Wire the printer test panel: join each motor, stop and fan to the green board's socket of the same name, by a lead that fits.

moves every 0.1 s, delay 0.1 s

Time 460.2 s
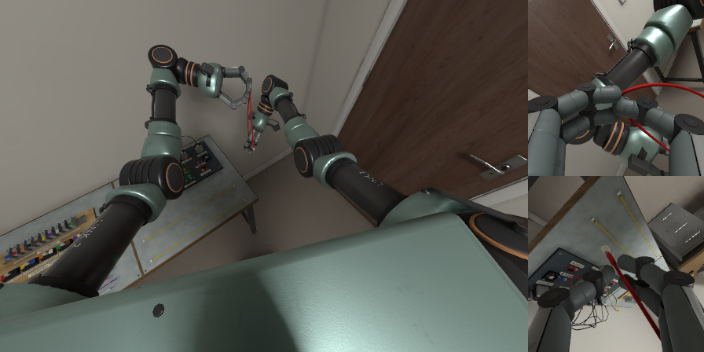C559 R484640368456580458509458410001t500491646i512509647m488509646e534589315 L491581368596527490475562425000t500506630i512497631m488497631e441584296

Rt500505500i500495500m500495500
Rt500506500i500494500m500495500
Ri500499499m500495500
Rt500503498i500496498m500498499
Rt500507497i500492497m500495498
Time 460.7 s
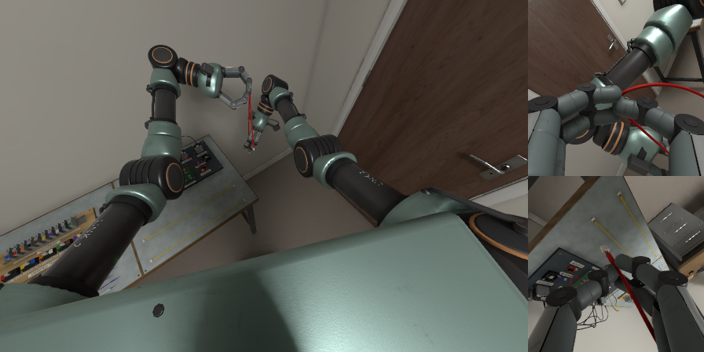C559 R484640368456580458509458410000t500495647i512508648m488504647e534589315 L491581368596527490475562425000t500506630i512497631m488497631e441584296

Ri500492498m500496498
hold
hold
hold
Rt500502498i500497498m500500499
Rt500494499i500504499m500507500
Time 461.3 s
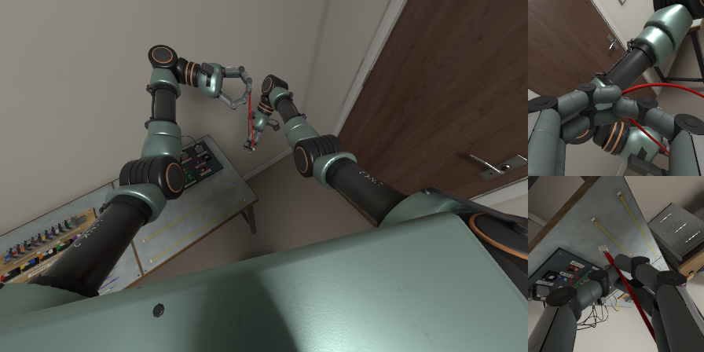C559 R484640368456580458509458410000t500495647i512506648m488504647e534589315 L491581368596527490475562425000t500506630i512497631m488497631e441584296

Rt500489499i500509499m500511500
Rt500489499i500510499
Rm500507500
Ri500503500
Rt500499500
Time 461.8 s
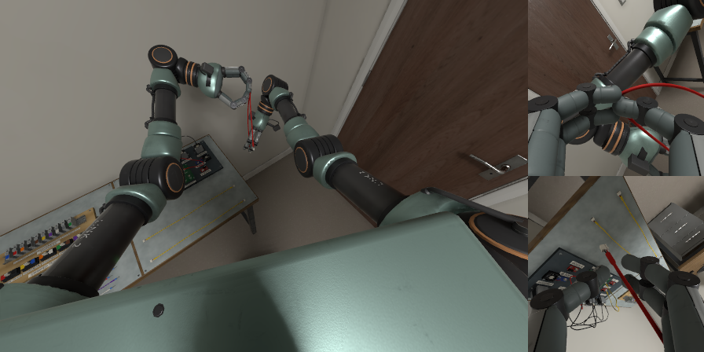C559 R484640368456580458509458410013t500484645i512515647m488514647e534589315 L491581368596527490475562425000t500506630i512497631m488497631e441584296

hold
hold
hold
hold
hold
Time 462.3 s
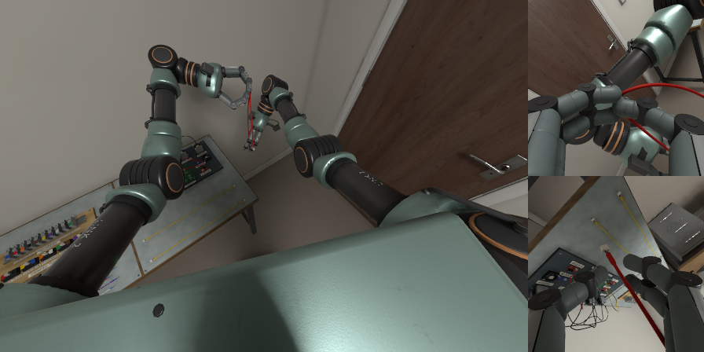C559 R484640368456580458509458410015t500483645i512515647m488515647e534589315 L491581368596527490475562425000t500506630i512497631m488497631e441584296

hold
R502498498
R503498499t500504500i500495500m500496500
Rm500495500
Rt500504500i500494500
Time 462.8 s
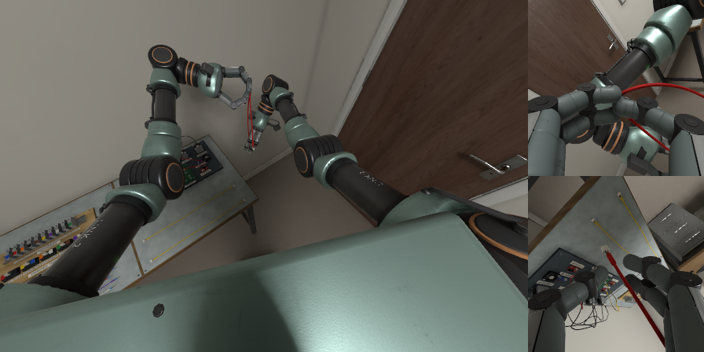C559 R485640368457580458509458410014t500484645i512515647m488515647e534589316 L491581368596527490475562425000t500506630i512497631m488497631e441584296

Rt500504500i500494500m500495500
Rt500504500i500494500m500495500
Rt500504500i500494500m500495500
Rt500504500i500494500m500495500
Rt500504500i500494499m500495500
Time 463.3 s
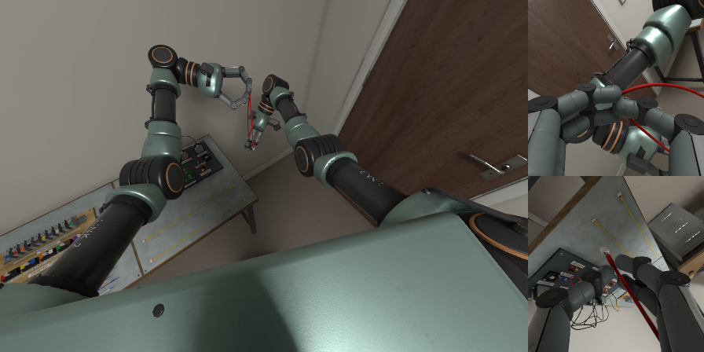C559 R485640368456580458509458410000t500490645i512506647m488507647e535589316 L491581368596527490475562425000t500506630i512497631m488497631e441584296

Rt500503500i500498499m500495500
Rt500502499i500496498m500499499
Rt500506497i500493497m500497498
Rt500507497i500491497m500496498
hold
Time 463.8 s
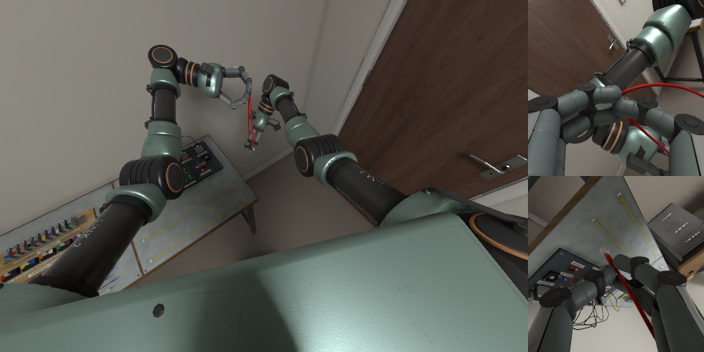C559 R485640368456580458509458410000t500492646i512505648m488503646e534589316 L491581368596527490475562425000t500506630i512497631m488497631e441584296

B501500501
B505504509
B513510523
B522518540
B530525554
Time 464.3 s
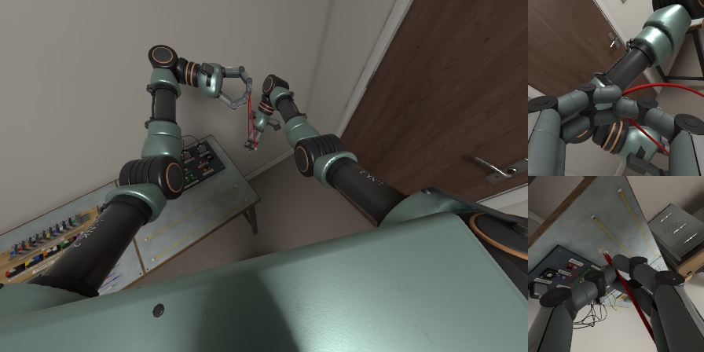C559 R484639368456580459510458410000t500492646i512504648m488501646e532589317 L491580368596528490475562425000t500506630i512497631m488497631e439584297

B536530564
B540534572
B540534573
B536532568
B532527561
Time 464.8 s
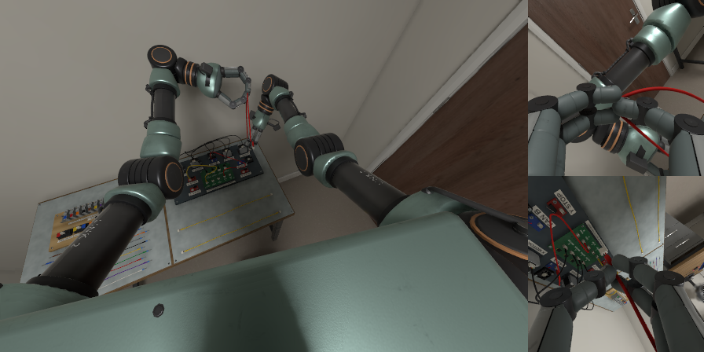C560 R485640368457580458509458410000t500492646i512504648m488501646e535588314 L491581368596527490475561425000t500506630i512497631m488497631e442584294

B526522550
B519515535
B510508518
hold
hold
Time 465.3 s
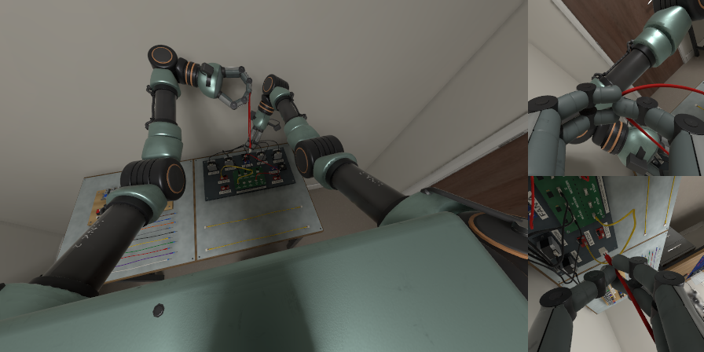C559 R486640367457580458509458410000t500492646i512504648m488501646e536589315 L492581367596526490475562425000t500506630i512497631m488497631e444585295

hold
hold
hold
hold
hold
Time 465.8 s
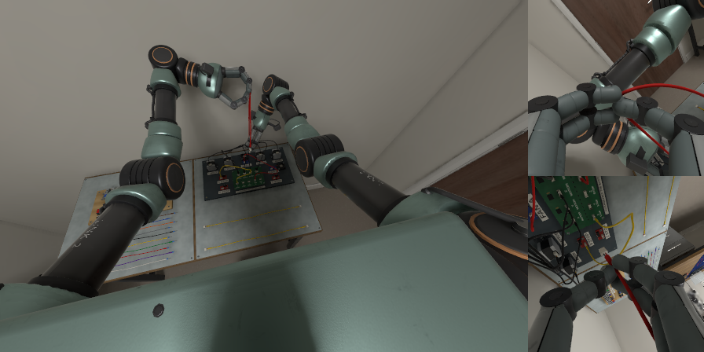C559 R485640368456580458509458410000t500492646i512504648m488501646e534589316 L491581368596527490475562425000t500506630i512497631m488497631e441584296

hold
hold
hold
hold
hold
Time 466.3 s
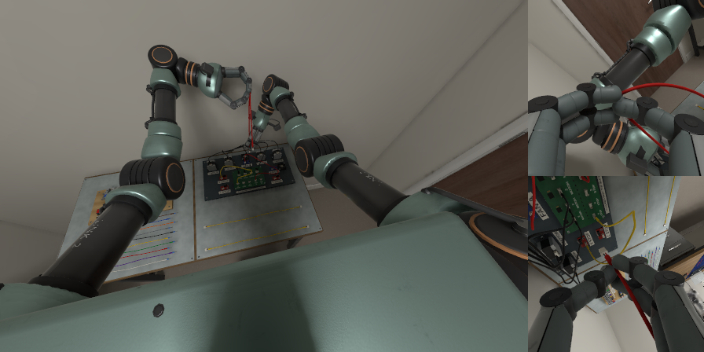C559 R485640368456580458509458410000t500492646i512504648m488501646e534589316 L491581368596527490475562425000t500506630i512497631m488497631e441584296

hold
hold
hold
hold
R506501501500507500500 L503501497500499500500
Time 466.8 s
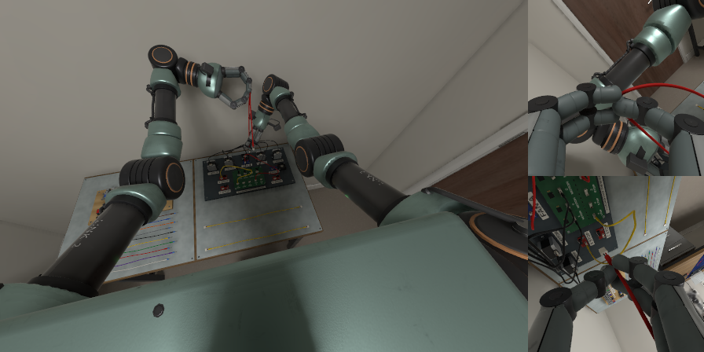C559 R485640368456580458509458410000t500492646i512504648m488501646e535589316 L491581368596527490475562425000t500506630i512497631m488497631e441584296

R511504505500513499500 L506503497
R515506507500517499500 L508505496500499501500
R515504506500517499500 L509504496500498501500
R516504504500517500500 L509505496
R516503503500516500500 L508504496500498500500
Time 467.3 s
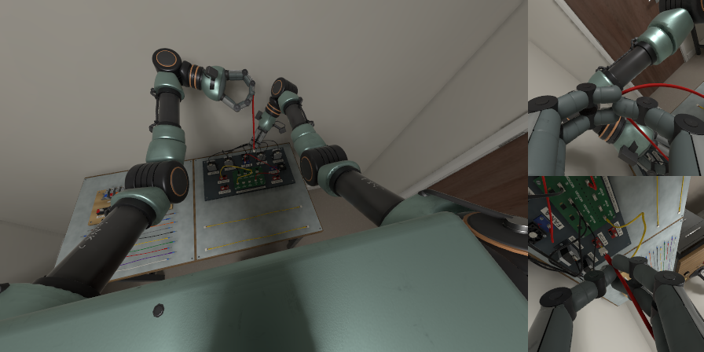C559 R490642371450580468490458410000t500492646i512504648m488501646e539596312 L494583367596528492476561425000t500506630i512497631m488497631e443587294

R517502501500516500500 L507504496
R517501500499517500500 L507505496500498500500
R517500498499517500500 L508505496500498500500
R517499496499517500500 L508504496500498500500
R518499493499517501500 L508505496500498500500
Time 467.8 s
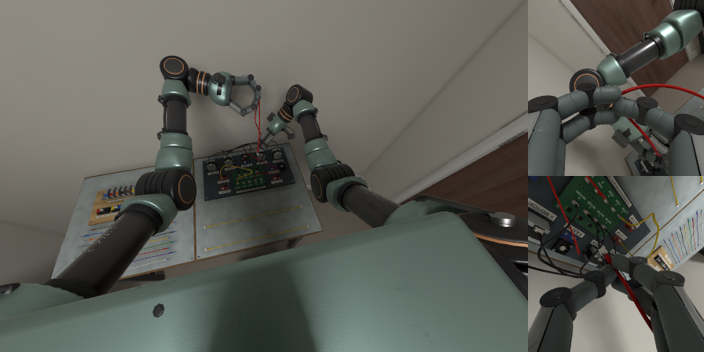C559 R498643373443580484464457417000t500492646i512504648m488501646e548607305 L498586366596528495479561424000t500506630i512497631m488497631e447591292

R518498492499517501500 L507506496501497500500
R516500491499517501500 L505509497501496500500
R515502493499518501500 L503513498500496500500
R513508496498519500500 L500518499500496500500
R512511500498518500500 L497522500500496500500
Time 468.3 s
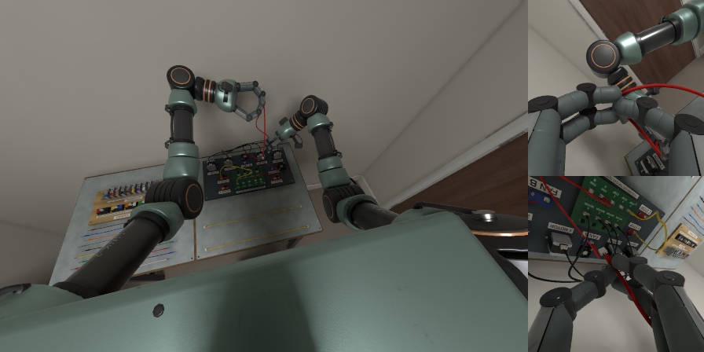C559 R507644371439579501440455433000t500492646i512504648m488501646e557617294 L501590366596528501483561423000t500506630i512497631m488497631e450596288

R511515504499518500500 L493526501500495501500
R512518506499519500500 L492529500500494501500
R513520506499520500500 L491532499500494501500
R513521506500519501500 L489535498500494501500
R510524507500517501500 L487538499500495501500
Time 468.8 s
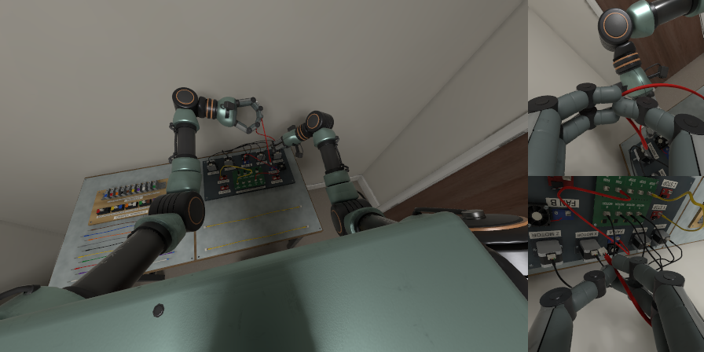C559 R514652373443580519422454459000t500492646i512504648m488501646e563621285 L498605367595529509489561422000t500506630i512497631m488497631e449603283

R506528507500515501500 L485540500500495501500
R500530506500511500500 L482541500500496501500
R497532505500508500500 L480541500500496501500
R495531503500507499500 L481540499500496500500
R495529501500506499500 L483536497500496500500
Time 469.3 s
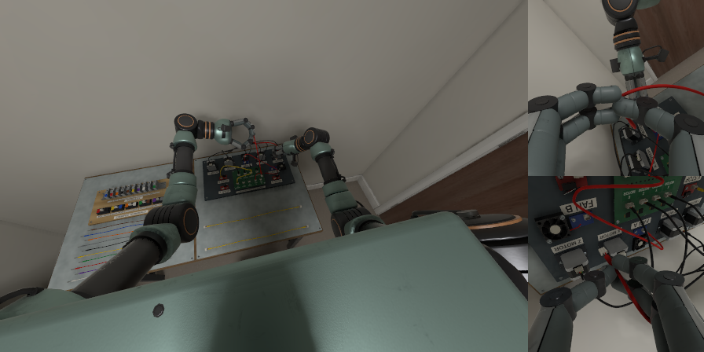C559 R516667378448579532415452478000t500492646i512504648m488501646e562624281 L490626368594531517495561421000t500506630i512497631m488497631e444608278

R495526500500504499500 L486531497501497501500
R495523500500502500500 L489526498
R494521499 L492523498500499501500
R494520498 L493520499
R496513498 L496512499
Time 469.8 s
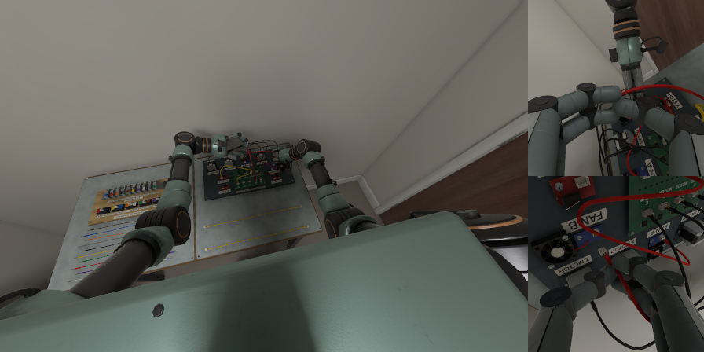C559 R514681379450579535413453484000t500492646i512504648m488501646e558624281 L483642367593531521498561421000t500506630i512497631m488497631e440610277

hold
hold
hold
hold
hold
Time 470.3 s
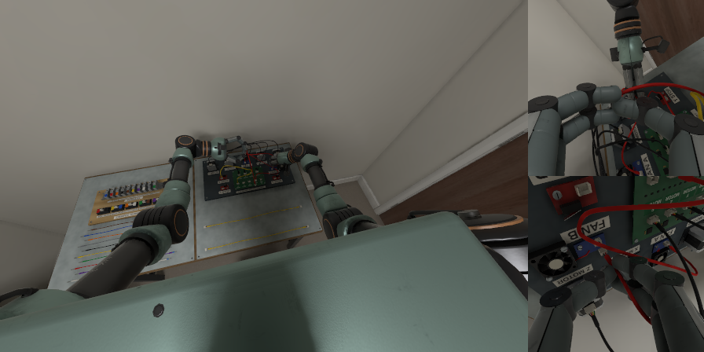C559 R513685378450579535413453484000t500492646i512504648m488501646e556624281 L482646367593531521498561421000t500506630i512497631m488497631e439609278

R500499501
hold
R500498500 L501498499
hold
hold
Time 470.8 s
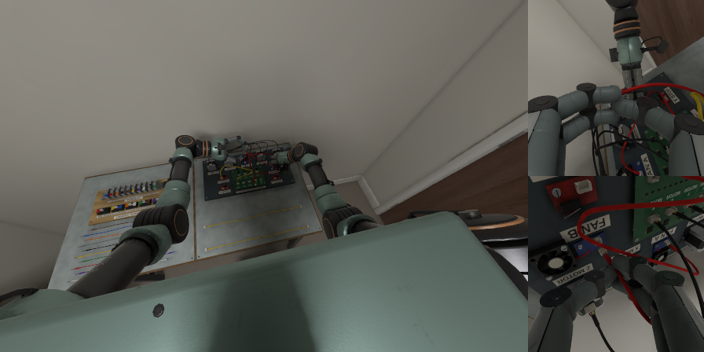C559 R513685379450579535413453484000t500492646i512504648m488501646e556623281 L483646367593531521498561421000t500506630i512497631m488497631e439609278

hold
R499504498501504500500
R498508497502506500500
R498508497
R499504498501502500500
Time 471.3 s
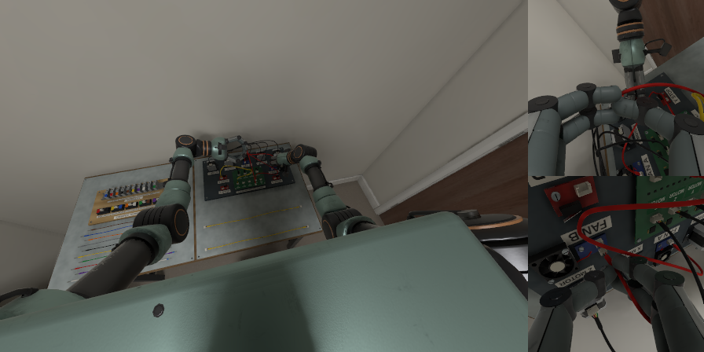C559 R512686379452579538413453487000t500492646i512504648m488501646e556624279 L483646368592531521498561421000t500506630i512497631m488497631e439609278

R500503499
R500503498
R500502499
hold
hold
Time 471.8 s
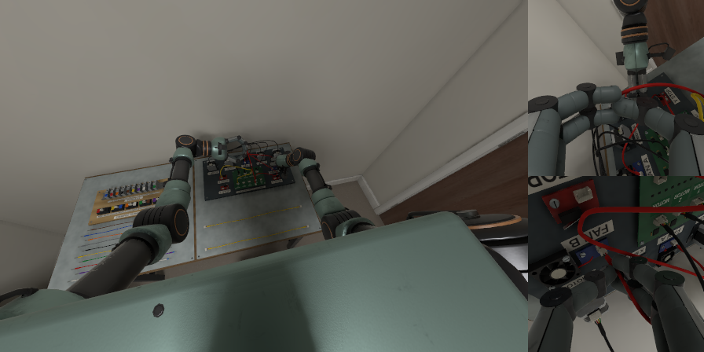C559 R512688379452579539413453488000t500492646i512504648m488501646e555624279 L483645368593531521498561421000t500506630i512497631m488497631e439609278

hold
R501502498t500510495i500489495m500495497
R502503498t500515492i500485493m500491495
R503505498t500517491i500484492m500490494
R503505498t500516492m500490495
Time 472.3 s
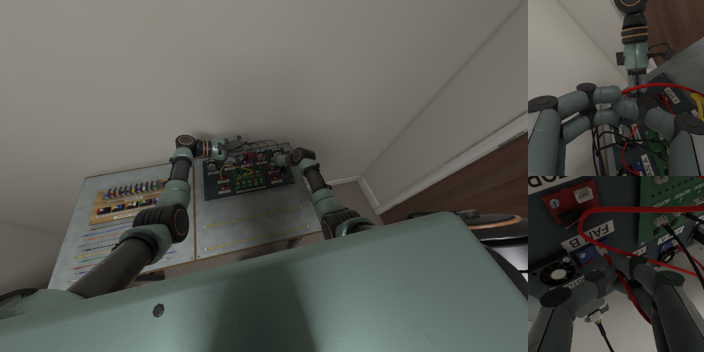C559 R512688379452579539413453488000t500493645i512504648m488501645e555624279 L483645368593531521498561421000t500506630i512497631m488497631e439609278

R502505498
R502506498
hold
R501505498
hold
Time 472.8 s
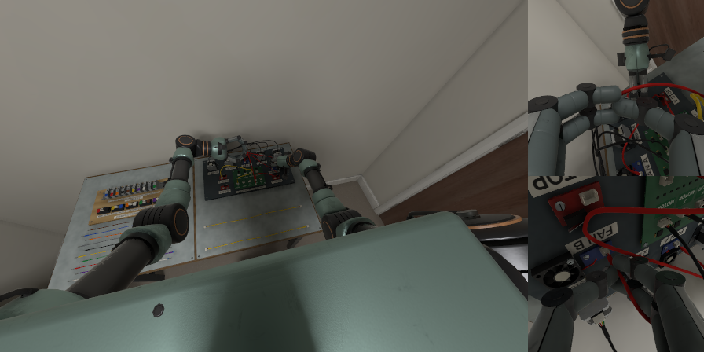C559 R513690379452578540413453488000t500495645i512505648m488500645e556624280 L483645368593531521498561421000t500505630i512497631m488497631e439609278

L500499499
hold
R501504498
R502506498
hold
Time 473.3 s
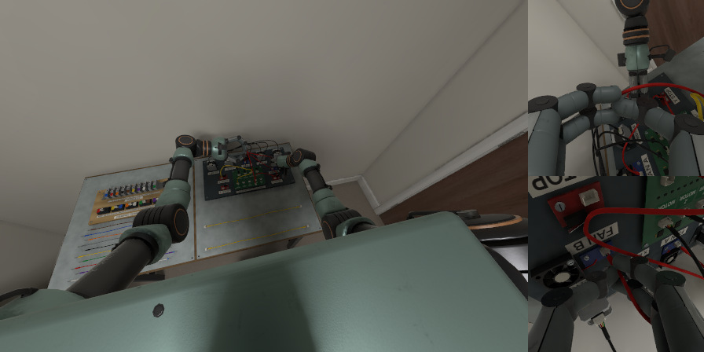C559 R513690379452578540413453488000t500495645i512505648m488500645e556624280 L483645368593531521498561421000t500505630i512497631m488497631e439609278

R502505498
R501501498
R500498498
R499496499
R499496499
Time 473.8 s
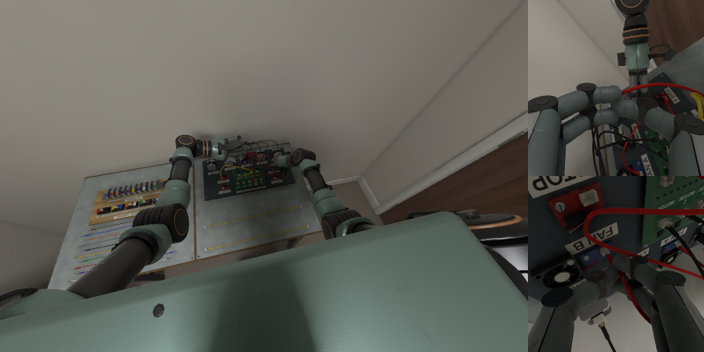C559 R513689378452579539413453488000t500495645i512505648m488500645e556624279 L483646368593531521498561421000t500505630i512497631m488497631e439609278

R500496499t500510495i500487494m500494497
Rt500506497i500491496m500498499
Ri500491496m500497499
Rt500508496i500489495m500495498
Rt500509496
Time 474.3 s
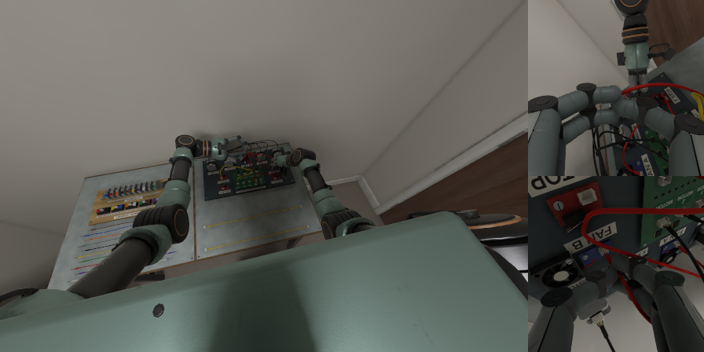C559 R513689378453579539412453488000t500494645i512504648m488501645e556624279 L483645367592531521498561421000t500505630i512497631m488497631e439609277

Rt500504497i500495496m500499498
Rt500495499i500505498m500509500
Rt500488501i500513499m500516501
Rt500488501i500514500
Rt500490501i500512500
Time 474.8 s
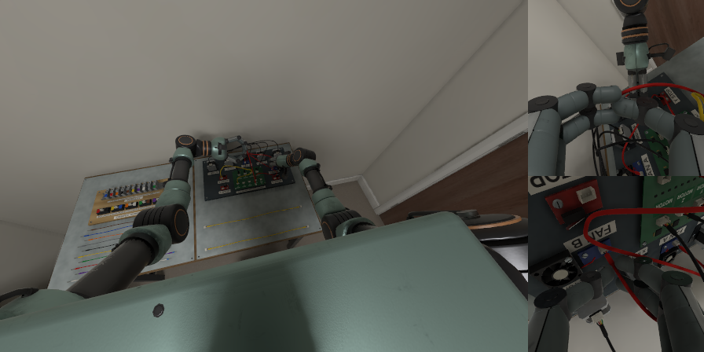C559 R513689379452579539413453488006t500487645i512510646m488510646e556624279 L483646367593531521498561421000t500505630i512497631m488497631e439609277

Rt500496500i500505500
hold
Rt500501500
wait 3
R500497498500499500500
R500490494500497501500
